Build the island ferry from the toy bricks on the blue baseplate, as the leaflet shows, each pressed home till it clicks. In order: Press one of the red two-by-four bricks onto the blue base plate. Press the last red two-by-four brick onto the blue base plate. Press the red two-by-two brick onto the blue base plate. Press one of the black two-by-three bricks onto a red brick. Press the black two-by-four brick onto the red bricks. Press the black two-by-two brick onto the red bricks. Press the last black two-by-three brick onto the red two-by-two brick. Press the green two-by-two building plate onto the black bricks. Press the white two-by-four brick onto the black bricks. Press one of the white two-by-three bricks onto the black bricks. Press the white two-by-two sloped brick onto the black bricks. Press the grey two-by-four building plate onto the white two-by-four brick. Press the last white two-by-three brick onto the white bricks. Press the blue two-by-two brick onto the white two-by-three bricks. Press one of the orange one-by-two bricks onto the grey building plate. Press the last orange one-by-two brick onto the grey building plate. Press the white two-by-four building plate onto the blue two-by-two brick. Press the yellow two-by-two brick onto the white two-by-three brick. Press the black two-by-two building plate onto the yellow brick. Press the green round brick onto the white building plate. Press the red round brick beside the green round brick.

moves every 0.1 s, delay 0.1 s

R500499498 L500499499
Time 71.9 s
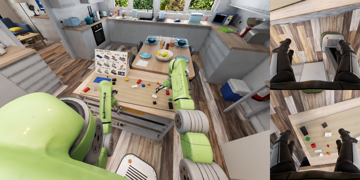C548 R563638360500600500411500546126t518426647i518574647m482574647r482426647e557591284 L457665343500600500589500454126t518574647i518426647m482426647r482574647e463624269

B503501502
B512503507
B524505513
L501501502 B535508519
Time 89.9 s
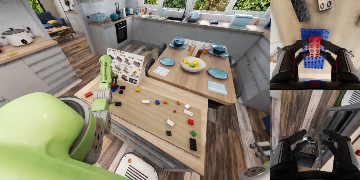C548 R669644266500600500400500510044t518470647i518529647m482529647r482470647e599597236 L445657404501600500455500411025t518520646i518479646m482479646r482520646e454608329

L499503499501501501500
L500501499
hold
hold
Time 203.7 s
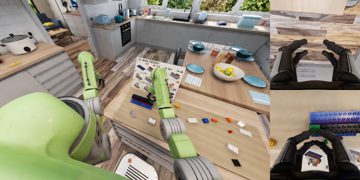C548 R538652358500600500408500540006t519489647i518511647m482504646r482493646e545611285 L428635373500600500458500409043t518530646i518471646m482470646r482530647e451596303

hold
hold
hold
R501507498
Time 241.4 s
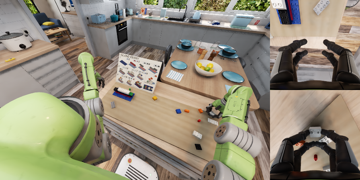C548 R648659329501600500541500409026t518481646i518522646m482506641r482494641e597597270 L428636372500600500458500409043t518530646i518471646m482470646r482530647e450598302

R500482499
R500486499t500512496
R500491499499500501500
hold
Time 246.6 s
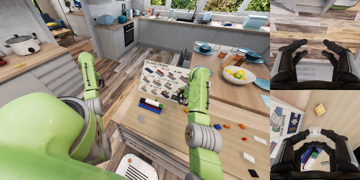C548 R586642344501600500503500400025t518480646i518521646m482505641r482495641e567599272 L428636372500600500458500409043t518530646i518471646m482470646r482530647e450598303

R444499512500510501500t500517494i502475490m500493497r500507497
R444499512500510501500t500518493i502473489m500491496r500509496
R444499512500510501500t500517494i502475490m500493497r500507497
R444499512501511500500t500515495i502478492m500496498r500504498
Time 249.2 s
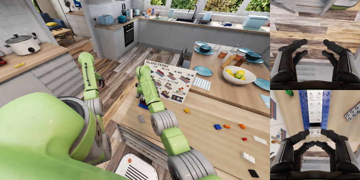C548 R515651362500600500459500409026t518479646i518522646m482508642r482493642e534601287 L428636372500600500458500409043t518530646i518471646m482470646r482530647e451598302

Ri503484495
Ri503484495
Ri503484495
Ri503484495
Ri503484495
Ri503484494
Ri503484494
Ri503484494
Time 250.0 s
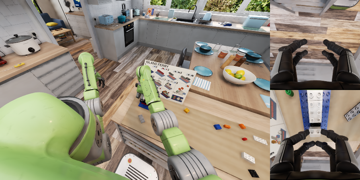C548 R515651362500600500459500409026t518479646i518522646m482508642r482493642e534601287 L428636372500600500458500409043t518530646i518471646m482470646r482530647e451598302

Ri503484495
Ri503484495
R500500498i503484495
R499502498501500499500i503484495
R498502498i503484495
R498502498i503484495
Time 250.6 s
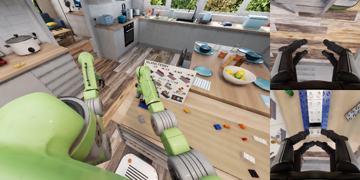C548 R515651362501600500459501409027t518480646i518522646m482508642r482493642e533601287 L428636372500600500458500409043t518530646i518471646m482470646r482530647e451598302

Ri503484495
R500501498i503484495
Ri503484495
R500501498i503484495
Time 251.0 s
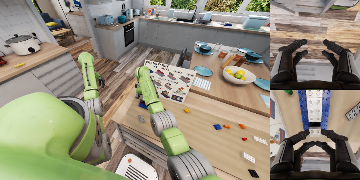C548 R514652362501600500459501409026t518480646i518522646m482508642r482493642e533602287 L428636372500600500458500409043t518530646i518471646m482470646r482530647e451598302

Ri503484494
R500500498i503484494
R501501497t500514495i503480493m500496498r500504498
Rt500511496i503484495m500499499r500501499
R501500498t500514495i503480493m500496498r500504498
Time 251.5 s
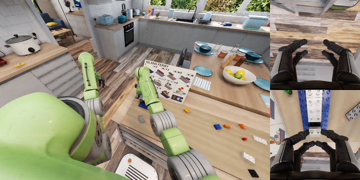C548 R514652362501600501459501409026t518480646i518522646m482507642r482493642e533602287 L428636372500600500458500409043t518530646i518471646m482470646r482530647e451598302

R501500499t500517494i503477492m500493497r500507497
Rt500519492i503473489m500489495r500510495
R500501499t500521491i503470487m500487493r500513493
R500503498t500523490i503467485m500485492r500515492
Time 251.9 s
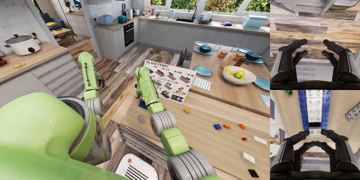C548 R514652362501600501459501409026t518480646i518522646m482506641r482494641e533602287 L428636372500600500458500409043t518530646i518471646m482470646r482530647e451598302

R500505498t500523489i503466484m500484491r500516491
R501508498i503466484
R501511497t500522490i503466485m500485492r500515492
R501512497t500523490i503465484m500484491r500516491
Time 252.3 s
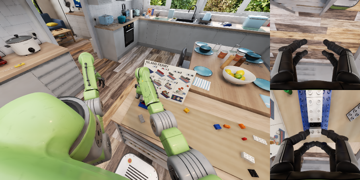C548 R514653362501600501459501409025t518481646i518522646m482505641r482495641e533602288 L428636373500600500458500409043t518530646i518471646m482470646r482530647e451598303

R501512497i503465483m500483490
hold
hold
Rt500524489i500464483r500517490
hold
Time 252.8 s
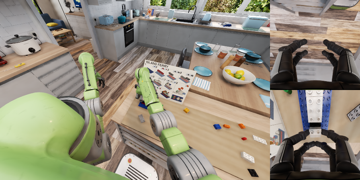C548 R514654363501600501459502409025t518481645i518522645m482505641r482495641e533602288 L428636373500600500458500409043t518530646i518471646m482470646r482530647e451598304

hold
R501507497t500513495i500480493m500491495r500509495
R501504497t500500501i500499500m500499500r500501500
R501502498t500499500i500501500m500501500r500499500
R501500497t500499500i500501500m500501500r500499500
Rt500499499i500501500m500502500r500498500
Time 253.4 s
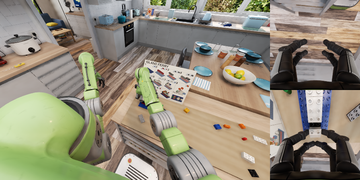C548 R514654362501600500459501409029t518479646i518523646m482507642r482493642e533602287 L428636373500600500458500409043t518530646i518471646m482470646r482530647e451598303

R501498497t500498500i500502500m500502500r500498500
R501498498t500491500i500508501m500515503r500485503
Rt500491501m500518504r500482504
Rt500494501i500504501m500516504r500483504
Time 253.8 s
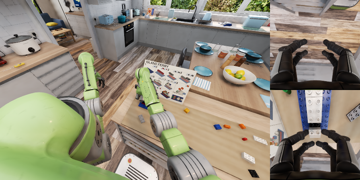C548 R514654361501600501459501409036t518475646i518527646m482512642r482489642e533603287 L428636372500600500458500409043t518530646i518471646m482470646r482530647e451598302

Rt500499500i500499500m500510502r500490502
Rt500501500i500499500r500495501
Rr500497501
Rm500502500r500498500
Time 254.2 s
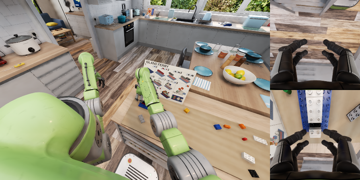C548 R515654361501600500459501409044t518470647i518530647m482528646r482472646e533602287 L428636372500600500458500409043t518530646i518471646m482470646r482530647e451598302

R501496498
R500492498
R500488497500501500500
R500484496500502500500
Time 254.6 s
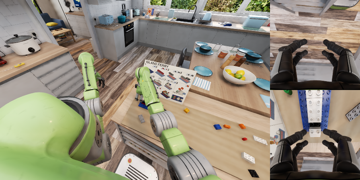C548 R514651361501600501458501409044t518470647i518530647m482530646r482470646e533602287 L428636372500600500458500409043t518530646i518471646m482470646r482530647e451598302

R501483491500505500500
R500483485500509500500
R500485476500514500500
R499488469500519500500t500503500i500497500m500498500r500502500
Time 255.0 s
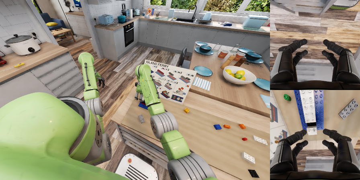C548 R514645356501600501448501415044t518470647i518530647m482530646r482470646e533603283 L428636372500600500458500409043t518530646i518471646m482470646r482530647e451598302

R499497461499525500500t500503499i500496499m500496499r500504499
R499506456499529501500t500510497i500485496m500485496r500515496
R499514455499529501500t500501500i500499500m500500501r500500501
R500519457498527500500t500506499i500491498m500492499r500508499
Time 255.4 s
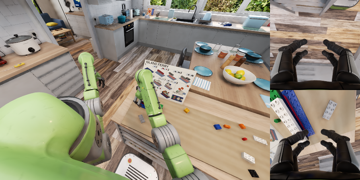C548 R514645342500600502423501436029t518477645i518521645m482521644r482479644e534609274 L428636372500600500458500409043t518530646i518471646m482470646r482530647e451598302

R500522464498523500500t500497502i500505502m500505502r500495502
R500521472498518500500
R499518481499513500500
R499514487499508500500
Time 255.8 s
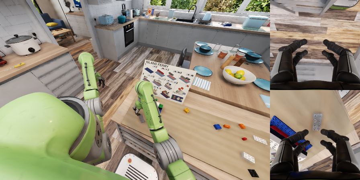C548 R514653329500600501408500462034t518475647i518524646m482525646r482475646e536619262 L428636373500600500458500409043t518530646i518471646m482470646r482530647e451598303

R500509493499504500500
hold
R501500499
hold
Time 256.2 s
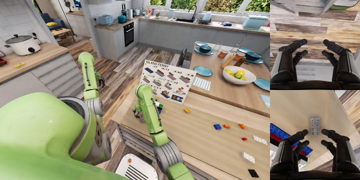C548 R514657327500600500406500467035t518474647i518526647m482526646r482474646e537622259 L428636372500600500458500409043t518530646i518471646m482470646r482530647e451598303

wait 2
R500501498t500506500i500495500m500495500r500505500
R500504498
R500507497t500505500i500495500m500495500r500505500e500504499
R500509497t500502499m500498499e500504498
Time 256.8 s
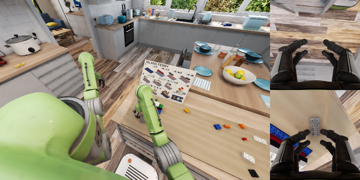C548 R514658327500600500406500467026t518479647i518522647m482522646r482478647e537623259 L428636372500600500458500409043t518530646i518471646m482470646r482530647e451598303

R500510497t500506498i500492498m500492498r500508498e500503497
R500510498t500502500i500499500m500499500r500501500e500504498
R500509499t500504499i500495498m500495499r500505498e500503498
R500508499t500497501i500502501m500502501r500498501
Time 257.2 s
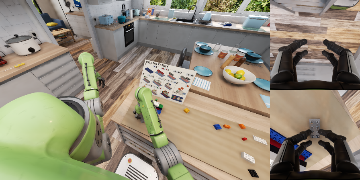C548 R513663327500600500406500467017t518484646i518517646m482517646r482483646e537624258 L428636372500600500458500409043t518530646i518471646m482470646r482530647e451598303

hold
hold
hold
Rt500503500i500498500m500498500r500502500
R501500498t500505500i500495500m500496500r500505500
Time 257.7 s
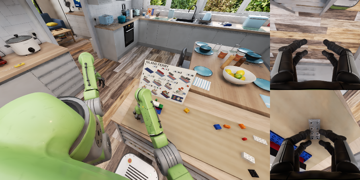C548 R513664327500600500406500467021t518481647i518518647m482519646r482481647e537625257 L428636372500600500458500409043t518530646i518471646m482470646r482530647e451598303

Rt500505500
Rt500505500i500495500m500496500r500505500
Rt500505500i500495500m500496500r500505500
Rt500505500i500495500m500496500r500505500
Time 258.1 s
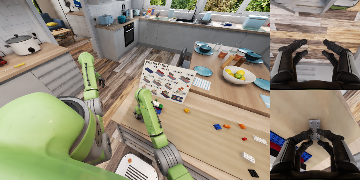C548 R513664327500600500406500467010t518488647i518513647m482514646r482488647e537625257 L428636372500600500458500409043t518530646i518471646m482470646r482530647e451598303

Rt500506500i500499500m500496501r500505500
Rt500506499i500499499m500496500r500505500
Rt500502499m500495500r500505500
Rm500494500r500504500
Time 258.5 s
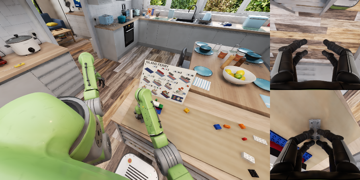C548 R513664327500600500406500467007t518491647i518514647m482510647r482493647e537625257 L428636372500600500458500409043t518530646i518471646m482470646r482530647e451598303

Rt500503499i500497499m500499500r500501500
Rt500508497i500490496m500493496r500508496
Rt500513495i500483493m500486492r500515492
Rt500516492i500478490m500481490r500519489
Rm500482491
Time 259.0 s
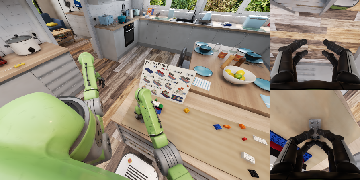C548 R513664327500600500406500467006t518491647i518513647m482506646r482496646e537625257 L428636372500600500458500409043t518530646i518471646m482470646r482530647e451598303

Rm500483491
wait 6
R501497499
R502493500501501500500
R507485504501504500500t500513494i500481491m500486493r500515492
R513478508500508500500t500509496i500486494m500491496r500509496
R521471513500512500500t500508497i500488496m500493497r500507497
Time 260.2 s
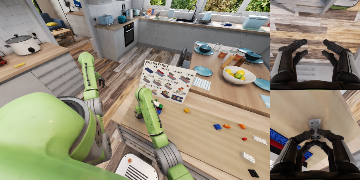C548 R515660328500600500405500470006t518492647i518514647m482506646r482496646e538622259 L428636372500600500458500409043t518530646i518471646m482470646r482530647e451598303

R527468517500516500500m500493497
R534466522500521500500
R540469525500524500500i500488495
R543476527500526500500
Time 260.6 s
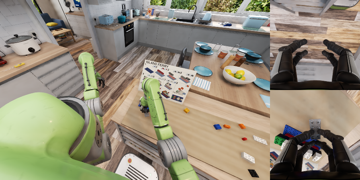C548 R525649335500600500400500491006t518492647i518514648m482507646r482495646e541614264 L428636373500600500458500409043t518530646i518471646m482470646r482530647e451598303

R542485527500526500500i500487494m500492496r500509496
R537494524500523499500
R531500519501519499500t500510496i500485494m500490496r500511495
R524504514501514499500t500511495i500483493m500488495r500513494
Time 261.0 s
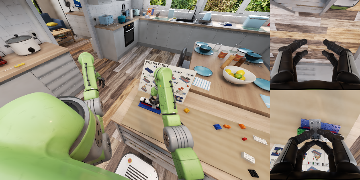C548 R541642346500600499403500526006t518492647i518514647m482507646r482495646e547607274 L428636372500600500458500409043t518530646i518471646m482470646r482530647e451598302

R517506509501510500500t500513494i500481492m500486493r500514493
R510505504501506500500t500514493i500479490m500484492r500516491
R505504501t500510495i500485493m500490495r500510495
Rt500507497i500488495m500493497r500507497
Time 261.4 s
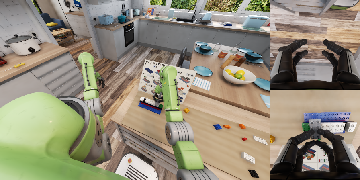C548 R549645351500600499409500541006t518492647i518514648m482507646r482496646e550609278 L428636372500600500458500409043t518530646i518471646m482470646r482530647e451598302

hold
hold
hold
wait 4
R500500498500501501500
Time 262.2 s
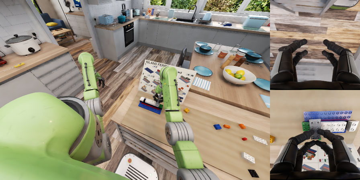C548 R549645351500600500409500541006t518492647i518514648m482507646r482495646e550610279 L428636372500600500458500409043t518530646i518471646m482470646r482530647e451598302

R499501497501501501500
R499501497501501501500
R499501497501501501500e501501499
R500501498e501498498 Le500501501
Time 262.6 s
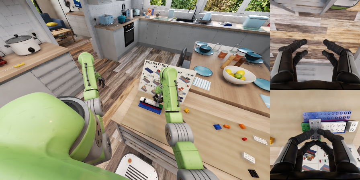C548 R549646351499600501409499542006t518492647i518514648m482507646r482495646e550611278 L428636372500600500458500409043t518530646i518471646m482470646r482530647e451598302

R500501498500501501500e501498498 Le500502502
R500501498e501499499 Le500503502
R501501498
R500501498
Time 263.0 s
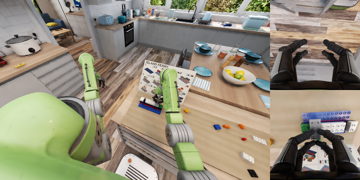C548 R549648351498600501410498543006t518492647i518514648m482507646r482495646e551611277 L428637372500600500457500409043t518530646i518471646m482470646r482530647e451599303

Re500498498
R500500498
R501500497t501509496i500486494m500491496r500510495
R501500498t501510495i500484493m500489495r500512494
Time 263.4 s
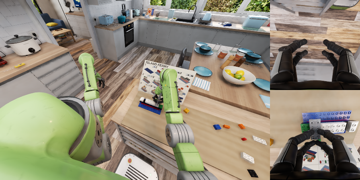C548 R548648351498600501410498543006t518492647i518514647m482507646r482495646e551611277 L428637372500600500457500409043t518530646i518471646m482470646r482530647e451599303

Rt500512494i500482492m500487493r500513493
R500500499t500513494i500480491m500485493r500515492
R500501499501500500500t500512494i500482492m500487494r500513493
R500502499t500513494i500480491m500485493r500515492
R500503498t500514493i500479490m500483492r500517491
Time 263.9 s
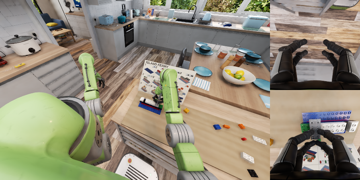C548 R549648351498600501410497543006t518492647i518514647m482507645r482496646e551611277 L428637372500600500458500409043t518530646i518471646m482470646r482530647e451599303

R500506499t500515492i500478489m500482491
R500509499
R501511498m500483491
R501512498
